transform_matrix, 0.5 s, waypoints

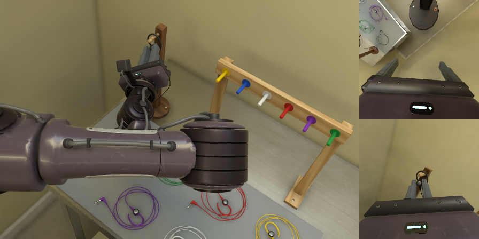R 474 -497 277, 96 -27 1, -24 -83 51, 15. L 372 -53 500, 0 0 -100, 0 100 0, 110. Camera -234 -396 911, 60 -17 -78, -15 -98 9
right matrix: 0.134 -0.237 0.962 0.474 0.492 -0.827 -0.272 -0.497 0.860 0.510 0.005 0.277; gripper: 0.015
left matrix: -1.000 -0.001 -0.002 0.372 -0.001 1.000 0.002 -0.053 0.002 0.002 -1.000 0.500; gripper: 0.110

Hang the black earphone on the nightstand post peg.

right matrix: 0.139 -0.237 0.961 0.474 0.479 -0.833 -0.275 -0.498 0.867 0.499 -0.002 0.275; gripper: 0.043
left matrix: -1.000 -0.001 -0.002 0.372 -0.001 1.000 0.002 -0.052 0.002 0.002 -1.000 0.500
